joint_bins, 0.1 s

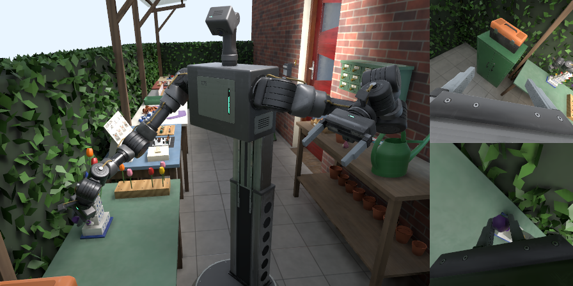R joints 41 14 -42 53 -18 -85 -151, 648 -320 178, 19 -52 -83, 21 -81 55, 30. L joints 110 136 -66 138 -65 27 -80, 251 525 618, 81 -23 -54, -21 -97 10, 110. Torso joints 931. Base. Camera 900 811 890, -64 -68 -35, -72 69 -2

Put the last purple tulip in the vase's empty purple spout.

127 129 127 127 128 131 129 0 128 128 128 128 128 128 128 255 128 128 128 128
